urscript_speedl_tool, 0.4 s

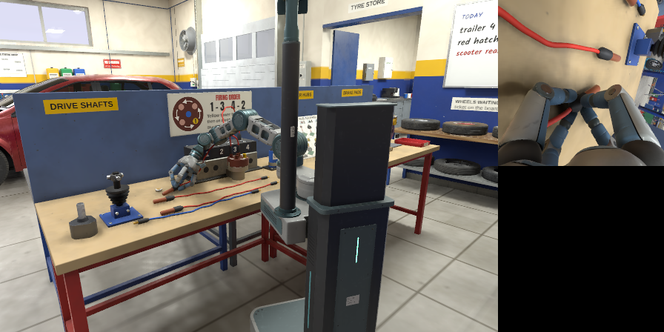R -352 469 1404, -48 72 -50, -86 -49 13, 15, tips 0 -22 155, 12 0 151, 0 11 151, -22 0 156. Base. Camera 500, 0 26 97, 100 1 0

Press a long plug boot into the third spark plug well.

speedl(in_tool([0.016, 0.016, -0.023, 0.00, 0.00, 0.00]), a=5)
rq_move(255)
set_thumb([0.000, 0.000, 0.000])
set_index([0.004, -0.003, 0.005])
set_middle([-0.003, 0.003, 0.004])
set_ring([0.000, -0.003, 0.000])
set_base([0.000, 0.000, 0.000])
